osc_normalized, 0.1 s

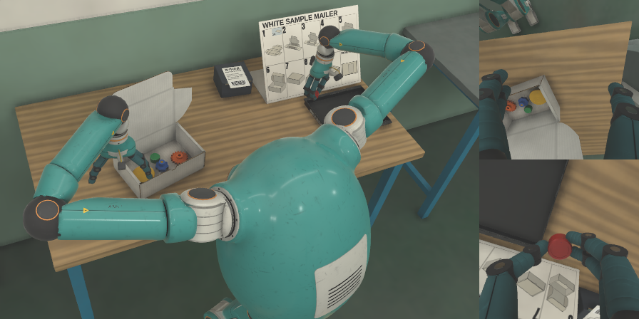R 374 -499 928, -1 0 -100, -15 99 0, 23, tips 0 -21 145, 12 17 147, -12 20 147. L 355 278 1021, -1 0 -100, 41 91 0, 126, tips 0 76 146, 12 -74 147, -12 -74 147. Base. Camera -476 669 2123, 47 -47 -75, -62 -78 10

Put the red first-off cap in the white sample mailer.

[0.014, 0.153, 0.001, 0.000, 0.003, -0.014, 0.88, 0.000, 0.000, 0.000, 0.000, 0.000, 0.000, 0.000, 0.000, 0.000, 0.000, 0.000, 0.000, 0.000, 0.000, 0.000, -1.00, 0.000, 0.000, 0.000, 0.000, 0.000, 0.000, 0.000, 0.000, 0.000, 0.000, 0.000, 0.000]
